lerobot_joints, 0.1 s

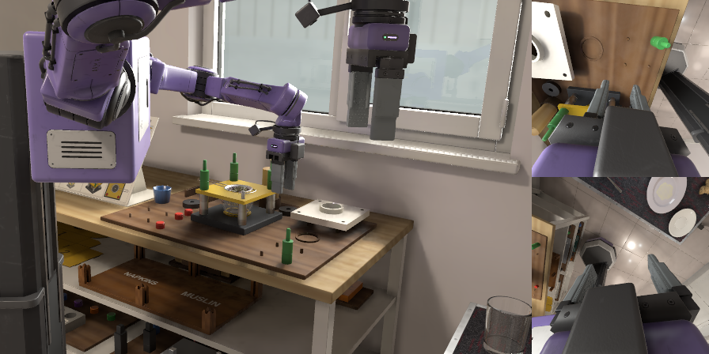R joints 161 65 35 99 -21 -123 66, 450 -400 419, 0 0 -100, 0 -100 0, 94. L joints 74 58 97 115 -65 -107 46, 449 215 169, -1 1 -100, -70 -71 0, 40. Torso joints 823. Base. Camera 228 -1065 515, 13 96 -24, 99 -13 4
{"right_j1.pos": 161.2, "right_j2.pos": 65.1, "right_j3.pos": 35.2, "right_j4.pos": 99.2, "right_j5.pos": -21.4, "right_j6.pos": -123.5, "right_j7.pos": 65.8, "right_grip.pos": 100, "left_j1.pos": 74.5, "left_j2.pos": 58.2, "left_j3.pos": 97.2, "left_j4.pos": 115.1, "left_j5.pos": -65.5, "left_j6.pos": -107.4, "left_j7.pos": 46.0, "left_grip.pos": 43, "t1.pos": 822.7, "forward.pos": 0.0, "left.pos": 0.0, "turn_left.pos": 0.0}

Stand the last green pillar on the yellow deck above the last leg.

{"right_j1.pos": 161.1, "right_j2.pos": 65.2, "right_j3.pos": 35.1, "right_j4.pos": 99.3, "right_j5.pos": -21.5, "right_j6.pos": -123.4, "right_j7.pos": 65.8, "right_grip.pos": 100, "left_j1.pos": 71.8, "left_j2.pos": 47.7, "left_j3.pos": 96.2, "left_j4.pos": 112.1, "left_j5.pos": -69.9, "left_j6.pos": -106.4, "left_j7.pos": 43.7, "left_grip.pos": 43, "t1.pos": 823.4, "forward.pos": 0.0, "left.pos": 0.0, "turn_left.pos": 0.0}
